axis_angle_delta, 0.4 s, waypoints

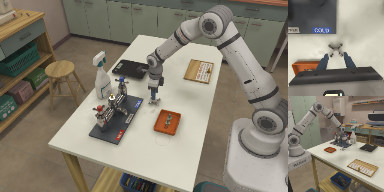R 582 -184 66, 0 0 -100, 10 -100 0, 50. Base. Camera 279 728 900, 28 -70 -66, -93 -36 -1

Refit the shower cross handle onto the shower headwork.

position: 0.1 0.0 -4.9; rotation: -0.95 -0.29 0.09 0.5
base: 0.0 0.0 0.0
